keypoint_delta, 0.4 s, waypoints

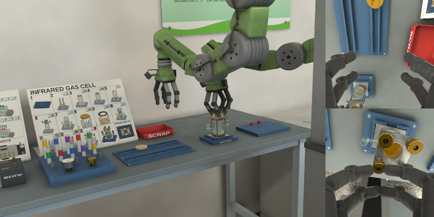R 219 336 1404, 9 99 -11, 77 0 64, 13, tips 19 -15 131, 18 14 131, -18 7 130, -18 -7 130. L 0 288 1420, 0 100 0, -45 0 89, 74, tips 19 45 146, 18 -45 147, -18 -45 146, -18 45 146. Base. Camera 467, -1 21 98, 100 5 0

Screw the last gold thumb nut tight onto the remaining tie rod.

R499501500475501521463501468t500507497i500489495m500492496r500508496 L500500500498500504502500496t500500500i500500500m500500500r500501500 B500500500
